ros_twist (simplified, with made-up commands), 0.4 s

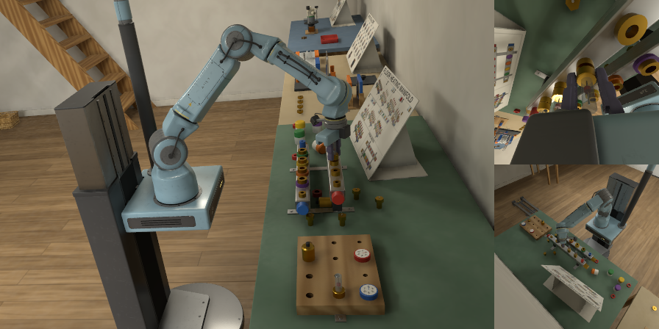R 598 -18 960, 0 0 -100, -59 -80 0, 26. Base. Camera 538 -1336 1591, -15 89 -44, 99 11 -11

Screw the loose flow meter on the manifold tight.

twist: {linear: {x: 0.013, y: -0.023, z: -0.001}, angular: {x: -0.01, y: 0.01, z: -2.12}}
gripper: {position: 0.000}
cmd_vel: {linear: {x: 0.000, y: 0.000}, angular: {z: 0.000}}
